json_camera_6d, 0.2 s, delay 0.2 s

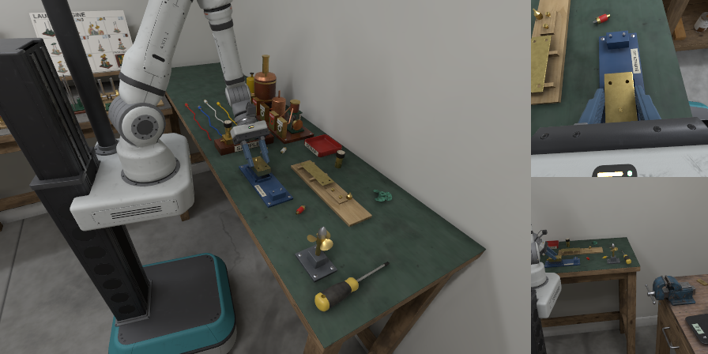R -21 -49 871, 30 95 -4, -89 26 -37, 43. Camera 1426, 3 -79 -61
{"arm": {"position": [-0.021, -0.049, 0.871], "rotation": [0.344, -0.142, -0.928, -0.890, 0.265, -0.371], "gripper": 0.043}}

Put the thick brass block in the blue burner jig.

{"arm": {"position": [-0.023, -0.037, 0.880], "rotation": [0.344, -0.145, -0.928, -0.890, 0.264, -0.371], "gripper": 0.034}}
